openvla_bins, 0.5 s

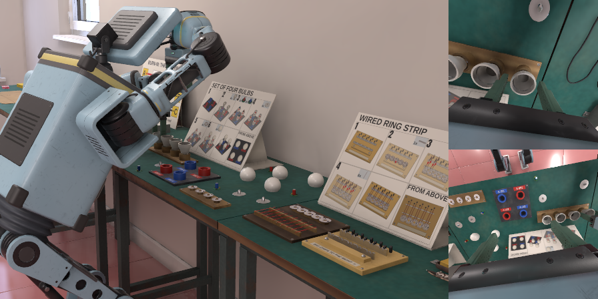R -152 -222 2143, -1 97 24, -60 -20 78, 110. L -260 -64 2506, 0 97 24, -54 -20 82, 62. Base. Camera 603, 1 -97 -24

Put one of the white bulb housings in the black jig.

128 128 128 128 128 128 255 128 128 128 128 128 128 93 128 128 128
